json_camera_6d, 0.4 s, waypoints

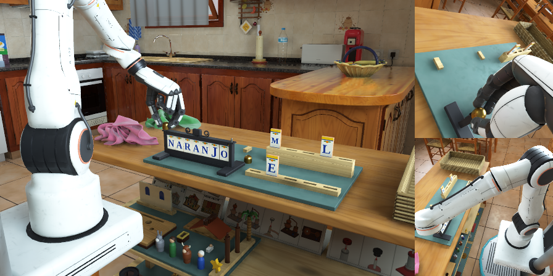R -142 -54 1209, 1 95 31, 100 0 -1, 16, tips 22 46 176, 34 83 178, 8 83 178, -15 61 79, -31 60 72. Camera 425, -1 -96 -29
{"arm": {"position": [-0.142, -0.054, 1.209], "rotation": [0.013, -0.309, 0.951, 1.000, -0.001, -0.014], "gripper": 0.016, "thumb": [0.022, 0.046, 0.176], "index": [0.034, 0.083, 0.178], "middle": [0.008, 0.083, 0.178], "ring": [-0.015, 0.061, 0.079], "little": [-0.031, 0.060, 0.072]}}

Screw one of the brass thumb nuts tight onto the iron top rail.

{"arm": {"position": [-0.143, -0.052, 1.210], "rotation": [0.761, -0.198, 0.618, 0.649, 0.218, -0.729], "gripper": 0.001, "thumb": [0.023, 0.058, 0.173], "index": [0.032, 0.078, 0.177], "middle": [0.008, 0.077, 0.175], "ring": [-0.015, 0.062, 0.079], "little": [-0.030, 0.059, 0.072]}}
